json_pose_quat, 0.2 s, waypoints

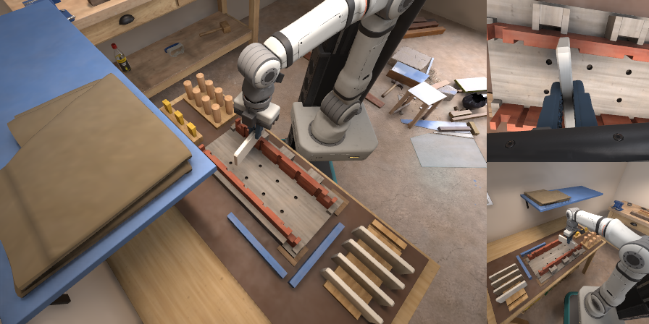R 276 -345 157, 1 0 -100, 57 82 1, 11. Base. Camera 671 -381 683, -49 0 -87, 2 100 -1
{"arm": {"position": [0.276, -0.345, 0.157], "rotation": [0.004, 0.298, 0.955, 0.002], "gripper": 0.011}, "base": [0.000, 0.000, 0.000]}

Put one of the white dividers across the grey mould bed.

{"arm": {"position": [0.251, -0.381, 0.150], "rotation": [0.003, 0.362, 0.932, -0.002], "gripper": 0.000}}
